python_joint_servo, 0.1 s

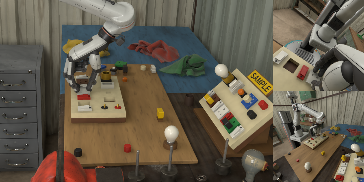R joints 11 25 87 -46 132 135, 494 -96 80, -1 0 -100, -97 26 1, 21, tips 21 44 177, 34 88 178, 9 85 177, -14 57 93, -30 56 84. Torso joints 330. Base. Camera 56 -1556 755, 37 83 -41, 92 -38 6
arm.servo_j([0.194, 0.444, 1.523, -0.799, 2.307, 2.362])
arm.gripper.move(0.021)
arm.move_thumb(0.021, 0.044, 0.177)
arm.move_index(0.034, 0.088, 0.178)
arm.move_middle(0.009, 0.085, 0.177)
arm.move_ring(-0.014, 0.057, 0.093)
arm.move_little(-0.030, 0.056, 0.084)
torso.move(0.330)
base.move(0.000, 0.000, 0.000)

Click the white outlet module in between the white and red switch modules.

arm.servo_j([0.194, 0.444, 1.534, -0.780, 2.274, 2.383])
arm.gripper.move(0.003)
arm.move_thumb(0.023, 0.063, 0.171)
arm.move_index(0.032, 0.077, 0.175)
arm.move_middle(0.008, 0.078, 0.174)
arm.move_ring(-0.014, 0.057, 0.090)
arm.move_little(-0.029, 0.056, 0.080)
